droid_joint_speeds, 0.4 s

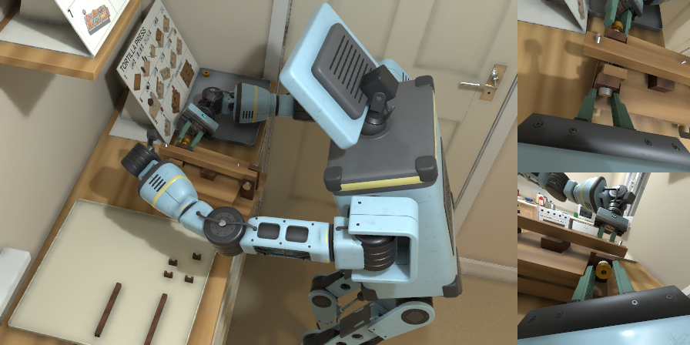R joints 63 35 -33 66 -44 71 -121, 591 -193 75, 16 99 -1, 85 -13 50, 33. L joints 100 4 -69 44 -79 79 -62, 613 -42 74, -15 -60 -79, -99 15 8, 28. Torso joints 430. Base. Camera 266 1184 1380, 5 -71 -71, -98 -17 10

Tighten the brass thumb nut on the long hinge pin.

[0.04, 0.05, -0.13, 0.00, 0.11, -0.05, 0.73, 0.79, -0.12, 0.33, -0.06, 0.76, -0.27, -0.48, 0.13, 0.84, 0.000, 0.000, 0.000, 0.000]
